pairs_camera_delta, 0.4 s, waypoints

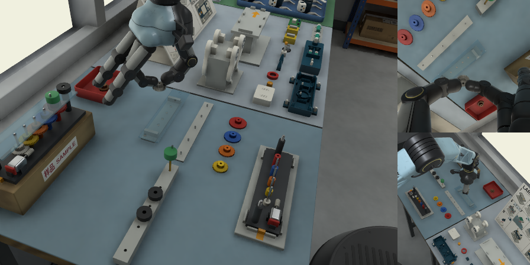R -83 -103 717, -13 75 65, -88 21 -42, 6, tips 0 -16 158, 30 114 166, 0 13 160, -30 117 164. Camera 502, 8 -75 -66

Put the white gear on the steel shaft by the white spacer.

position x=+94 y=+76 z=-80 rotation rx=-2.5 ry=+19.2 rz=+17.0 grip=-6 thumb thumb_x=+0 thumb_y=+2 thumb_z=-1 index index_x=+0 index_y=+0 index_z=+0 middle middle_x=+0 middle_y=-3 middle_z=-2 ring ring_x=+0 ring_y=+0 ring_z=+0
